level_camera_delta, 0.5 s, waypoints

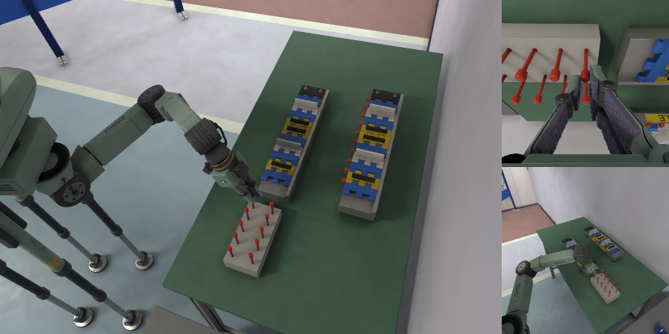R -84 918 554, 39 91 -16, 37 0 93, 11. Base. Camera 1035, -8 81 58, 100 9 0

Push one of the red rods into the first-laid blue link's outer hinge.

R500424511497493500497
